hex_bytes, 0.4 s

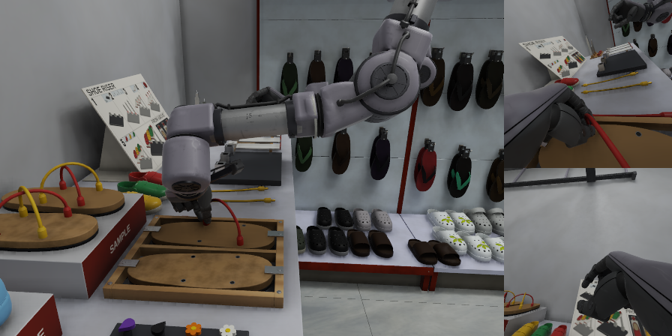R -3 198 1032, -77 35 -53, -52 -83 22, 11, tips 15 28 124, 22 65 126, 5 44 74, -11 40 66, -27 38 59. L -96 349 675, 19 94 26, 44 16 -88, 1, tips 14 -40 123, 21 -55 125, 5 -58 126, -12 -43 56, -28 -40 51. Base. Camera 390, 0 34 94, 100 0 0

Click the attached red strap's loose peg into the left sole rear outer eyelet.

800800800800800800E318008008008008008008008008008008008008008008007F27E97CA800800800FFF800800800800800800800800800800800800800800800800800800
